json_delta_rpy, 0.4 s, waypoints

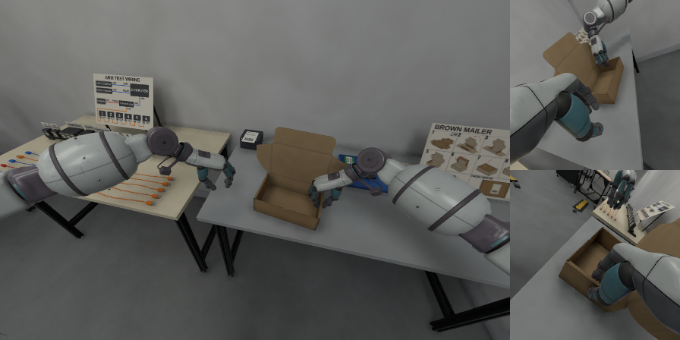R 716 -124 66, 0 0 -100, 1 100 0, 4, tips 23 43 153, 30 68 155, 6 66 154. L 642 262 154, 6 -12 -99, -49 86 -13, 32, tips 21 -32 153, 30 -84 155, 6 -85 154. Base. Camera 204 20 655, 73 18 -66, 24 -97 0

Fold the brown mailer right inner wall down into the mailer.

{"right": {"position": {"x": 2.6, "y": 0.1, "z": 0.1}, "rotation": {"roll": -0.2, "pitch": 0.0, "yaw": 1.3}, "grip": 0.00, "thumb": {"thumb_x": -0.9, "thumb_y": 17.0, "thumb_z": -6.0}, "index": {"index_x": -0.8, "index_y": -11.7, "index_z": -4.1}, "middle": {"middle_x": 0.4, "middle_y": -5.0, "middle_z": -1.9}}, "left": {"position": {"x": -0.2, "y": 0.1, "z": -0.2}, "rotation": {"roll": -0.1, "pitch": 0.0, "yaw": 0.0}, "grip": 0.26, "thumb": {"thumb_x": 0.2, "thumb_y": -0.2, "thumb_z": 0.5}, "index": {"index_x": 0.0, "index_y": 0.2, "index_z": -0.6}}}
